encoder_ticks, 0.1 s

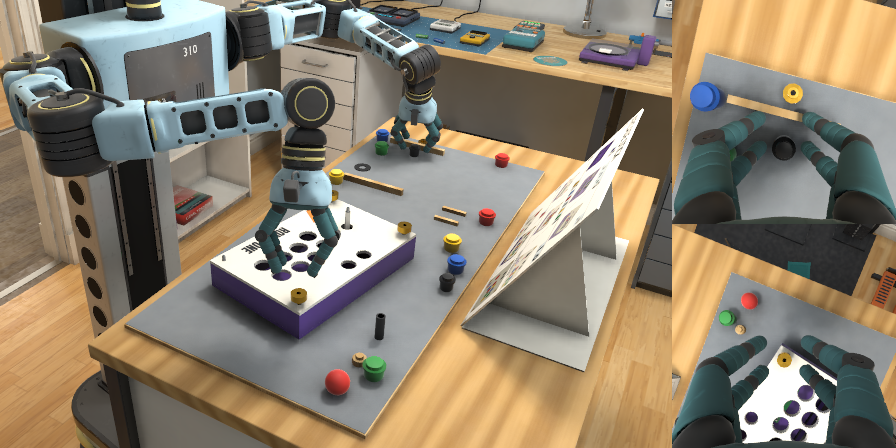R joints 96 26 -88 80 -104 103 19, 569 -165 149, 18 -29 -94, -85 -53 0, 35, tips 19 -25 131, 19 26 131, -19 26 131, -19 -25 131. L joints 99 96 -107 113 -109 96 41, 338 520 40, -14 31 -94, 92 40 0, 37, tips 18 27 131, 19 -27 131, -19 -27 131, -19 27 131. Torso joints 657. Base. Camera 1082 -743 679, -52 68 -52, 78 63 3
3144,2345,1048,2957,863,3215,2270,35,19,-25,131,19,26,131,-19,26,131,-19,-25,131,3174,3142,833,3332,805,3142,2511,37,18,27,131,19,-27,131,-19,-27,131,-19,27,131,657,0,0,2048

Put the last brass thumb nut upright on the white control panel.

3144,2345,1048,2958,863,3216,2270,35,19,-25,131,19,26,131,-19,26,131,-19,-25,131,3183,3149,849,3335,809,3163,2493,38,18,27,131,19,-28,131,-19,-27,131,-19,27,131,657,0,0,2048
